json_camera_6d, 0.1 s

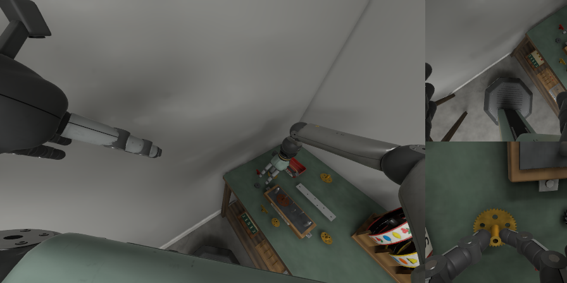R 343 172 787, 0 67 74, -86 38 -34, 7, tips 0 -14 145, 23 82 143, 0 11 147, -23 83 143. L -163 4 211, 6 30 95, 99 11 -10, 126, tips 0 76 145, 23 -74 147, 0 -74 147, -23 -74 147. Base. Camera 753, 0 -67 -74
{"right": {"position": [0.343, 0.172, 0.787], "rotation": [0.509, 0.636, -0.580, -0.861, 0.376, -0.344], "gripper": 0.007, "thumb": [0.000, -0.014, 0.145], "index": [0.023, 0.082, 0.143], "middle": [0.000, 0.011, 0.147], "ring": [-0.023, 0.083, 0.143]}, "left": {"position": [-0.163, 0.004, 0.211], "rotation": [0.136, -0.947, 0.290, 0.989, 0.112, -0.099], "gripper": 0.126, "thumb": [0.000, 0.076, 0.145], "index": [0.023, -0.074, 0.147], "middle": [0.000, -0.074, 0.147], "ring": [-0.023, -0.074, 0.147]}, "base": [0.000, 0.000, 0.000]}

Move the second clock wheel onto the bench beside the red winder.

{"right": {"position": [0.343, 0.171, 0.788], "rotation": [0.509, 0.639, -0.576, -0.861, 0.378, -0.342], "gripper": 0.000, "thumb": [0.000, -0.010, 0.143], "index": [0.023, 0.082, 0.143], "middle": [0.000, 0.003, 0.143], "ring": [-0.023, 0.082, 0.143]}, "left": {"position": [-0.163, 0.004, 0.211], "rotation": [0.136, -0.947, 0.291, 0.989, 0.112, -0.099], "gripper": 0.126, "thumb": [0.000, 0.076, 0.145], "index": [0.023, -0.074, 0.147], "middle": [0.000, -0.074, 0.147], "ring": [-0.023, -0.074, 0.147]}, "base": [0.000, 0.000, 0.000]}
